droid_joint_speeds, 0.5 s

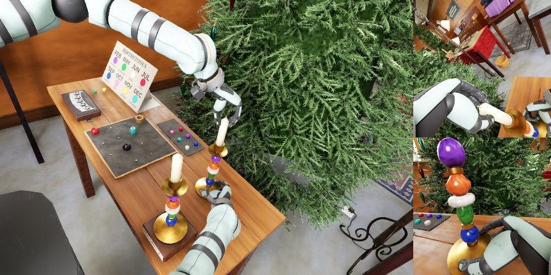R joints 37 7 -23 47 84 -31 10, 579 -10 15, 2 80 -60, 100 -1 2, 38, tips 21 6 104, 19 75 106, 5 37 56. L joints 102 37 -93 78 99 -53 53, 580 2 293, 2 0 -100, -86 51 -2, 14, tips 12 -25 104, 20 -52 105, 5 -51 105. Torso joints 361. Base. Camera 172 -323 662, 56 52 -64, 76 -63 15

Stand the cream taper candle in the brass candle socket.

[0.00, 0.00, 0.00, 0.00, 0.00, 0.00, 0.00, 0.71, 0.000, 0.000, 0.000, 0.000, 0.000, 0.000, 0.000, 0.000, 0.000, -0.02, -0.01, -0.01, 0.00, -0.04, 0.02, 0.02, 1.00, 0.005, -0.020, -0.008, -0.002, 0.012, -0.005, 0.000, 0.011, -0.004, 0.000, 0.000, 0.000, 0.000]
